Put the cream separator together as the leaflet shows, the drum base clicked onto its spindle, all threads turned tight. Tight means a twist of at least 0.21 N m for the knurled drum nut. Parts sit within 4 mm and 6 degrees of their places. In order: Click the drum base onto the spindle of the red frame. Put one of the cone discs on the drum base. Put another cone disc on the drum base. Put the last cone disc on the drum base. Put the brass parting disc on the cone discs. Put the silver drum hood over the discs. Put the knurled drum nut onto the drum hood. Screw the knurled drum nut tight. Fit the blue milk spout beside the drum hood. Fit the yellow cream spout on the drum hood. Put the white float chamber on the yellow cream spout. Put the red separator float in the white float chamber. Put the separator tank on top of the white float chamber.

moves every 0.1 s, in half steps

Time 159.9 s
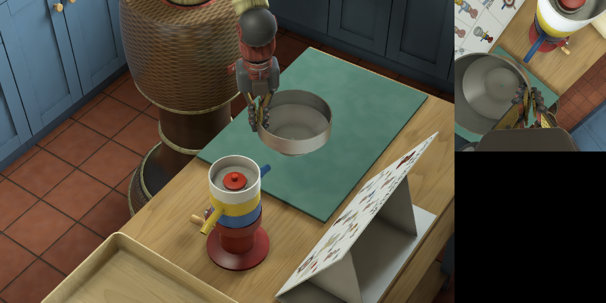C546 R506804570500600500401500490005e483670648

R466398454
R460404447
R457412442
R452420438
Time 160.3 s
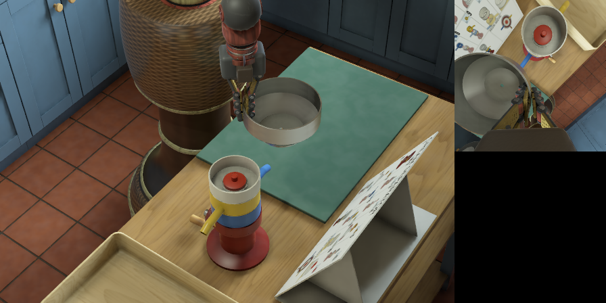C546 R498785558500600500401500490005e478667649

R450426433
R445436427
R441448421
R438464418
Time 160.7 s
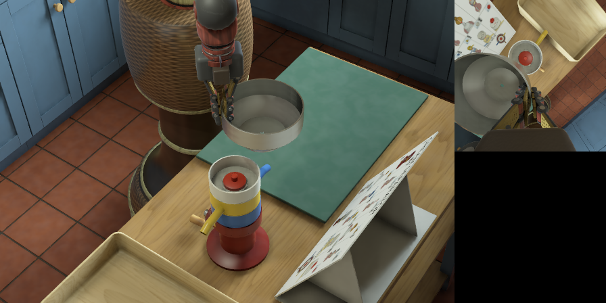C546 R485773541500600501401500490005e474670642

R436478417
R439500423
R446518432
R462526452
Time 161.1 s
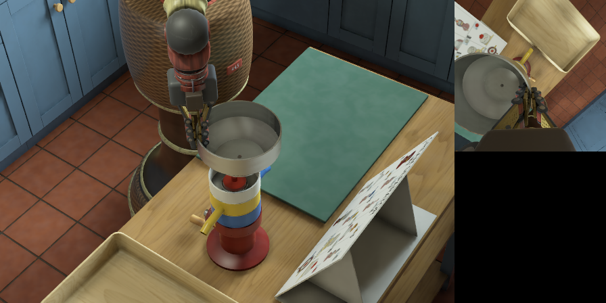C546 R473775525500600501400500490005e469680629

R478522473
R493510491
hold
R501494504
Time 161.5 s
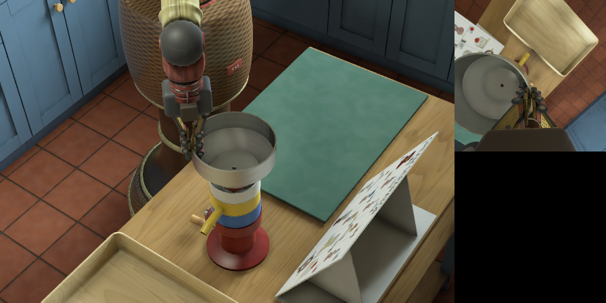C546 R471778522499600500401499490005e468683625

hold
hold
hold
R499504504501500496500
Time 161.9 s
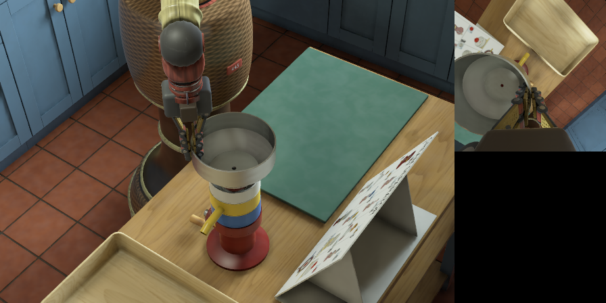C546 R471778522499600500401499490005e468683625

R500512506
R498516506
R501512504499500497500
R501506504
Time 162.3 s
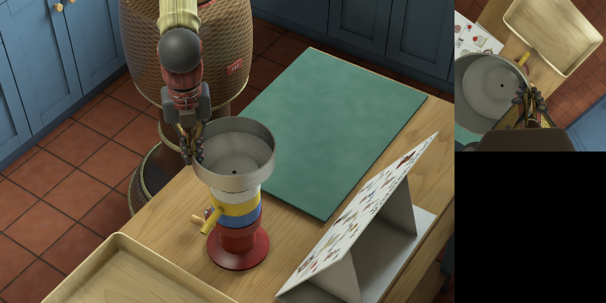C546 R471782523501600500401501490005e467684624

R501502504500500500518
hold
R501496503
hold
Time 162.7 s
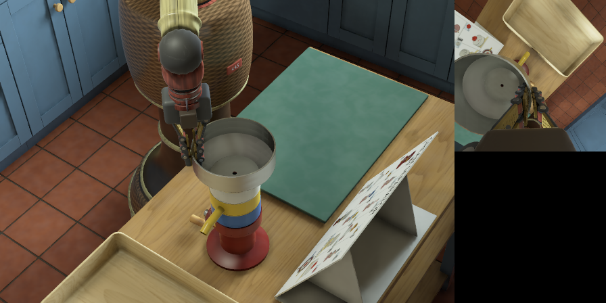C546 R471782523501600500401501490013e467685624

hold
hold
hold
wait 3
R499480504
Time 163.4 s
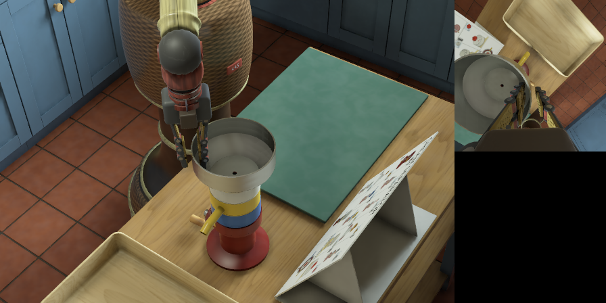C546 R471782523501600501401501490024e467685624

R499458504
R497428509
R491412518500500500540
R480400531498500499540
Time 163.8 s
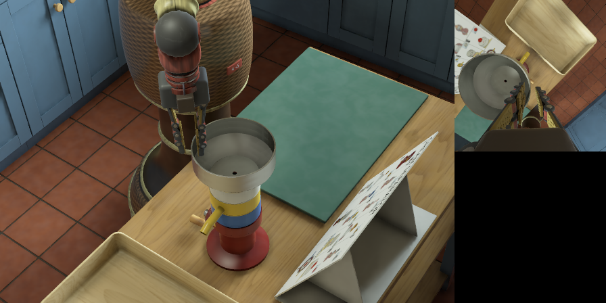C546 R470770524501600500401501490024e467680628

R471404545500500500540
R464410557500500500540
R459422566502500501540
R456436569502500501540
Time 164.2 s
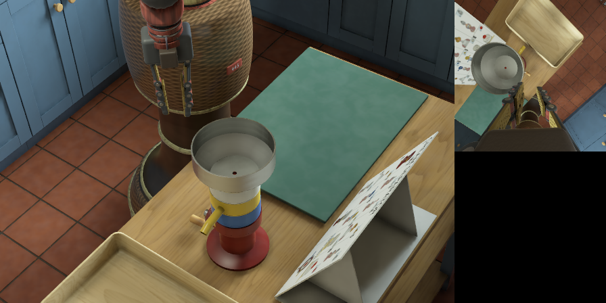C546 R463752535501600499401501490033e464669640

R457454567502500501540
R466480554502500501540
R478500537502500501540
R489508517502500501540
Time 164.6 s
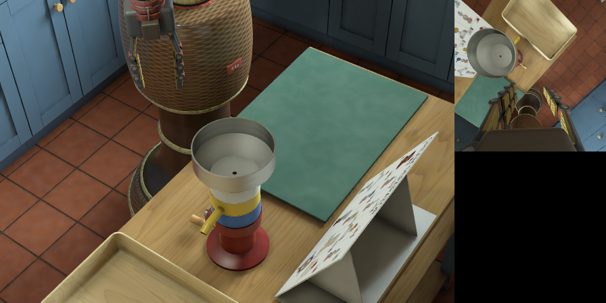C546 R456747546501600500401501490068e461662649

R498502506500500500540
R501498504500500500540
R500496506500500500540
R498496506500500500537
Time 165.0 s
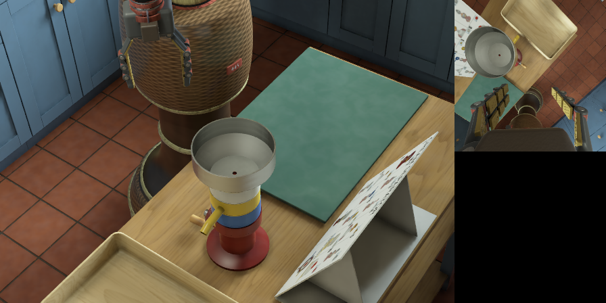C546 R455748546501600500401501490104e461662650

R499496504
hold
hold
hold
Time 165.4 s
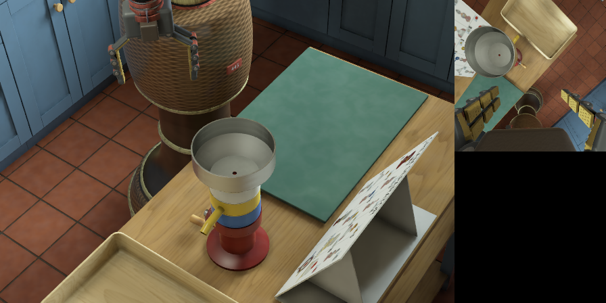C546 R455748546501600500401501490132e461662650

hold
hold
hold
hold
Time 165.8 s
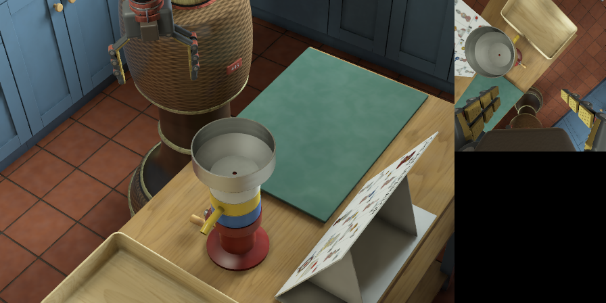C546 R455748546501600500401501490132e461662650

hold
hold
hold
hold
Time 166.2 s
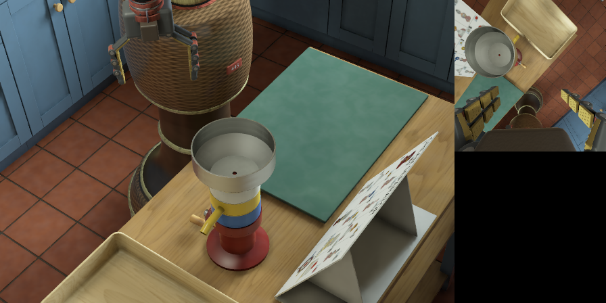C546 R455748546501600500401501490132e461662650

done
